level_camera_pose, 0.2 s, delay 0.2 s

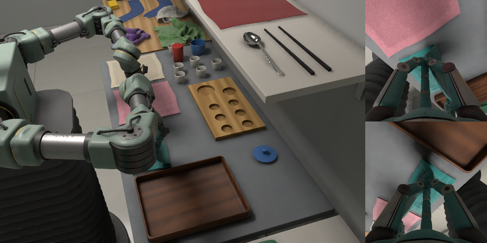R -141 805 829, 12 99 3, -96 13 -26, 0, tips 0 -5 148, 5 4 147, -10 7 148. L -190 804 1031, 13 99 3, 96 -13 26, 0, tips 0 7 148, 7 -5 148, -6 -7 148. Base. Camera 899, -4 65 76, 100 6 0
R465701457512599503404513474000t500500500i500500500m500500500 L452701508513599503596487526000t500500500i500500500m500500500 B500500500

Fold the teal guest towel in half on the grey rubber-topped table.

R454707455526596507407526475016t500519488i479487484m523486483 L442707506525596507593474525018t500479487i476515482m522516483
